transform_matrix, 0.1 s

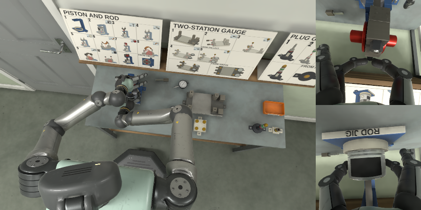R 561 59 57, 87 0 -50, 0 100 0, 77, tips 0 -52 145, 23 78 145, 0 43 145, -23 77 145. L 600 51 222, 75 -3 -66, 1 100 -4, 7, tips 0 16 129, 23 -91 139, 0 -9 131, -23 -92 138. Base. Camera 156 -157 1307, 27 3 -96, 12 -99 0
right matrix: -0.496 0.003 0.868 0.561 -0.002 1.000 -0.004 0.059 -0.868 -0.004 -0.496 0.057; gripper: 0.077; thumb: 0.000 -0.052 0.145; index: 0.023 0.078 0.145; middle: 0.000 0.043 0.145; ring: -0.023 0.077 0.145
left matrix: -0.659 0.009 0.752 0.600 -0.023 0.999 -0.032 0.051 -0.752 -0.038 -0.658 0.222; gripper: 0.007; thumb: 0.000 0.016 0.129; index: 0.023 -0.091 0.139; middle: 0.000 -0.009 0.131; ring: -0.023 -0.092 0.138
base: 0.000 0.000 0.000

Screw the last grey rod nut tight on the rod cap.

right matrix: -0.496 0.003 0.869 0.561 -0.002 1.000 -0.004 0.060 -0.869 -0.004 -0.496 0.057; gripper: 0.062; thumb: 0.000 -0.038 0.144; middle: 0.000 0.023 0.142; ring: -0.023 0.078 0.145
left matrix: -0.636 0.309 0.707 0.600 0.174 0.950 -0.258 0.051 -0.752 -0.040 -0.658 0.222; gripper: 0.000; thumb: 0.000 0.009 0.126; index: 0.023 -0.089 0.140; middle: 0.000 0.001 0.125; ring: -0.023 -0.088 0.140
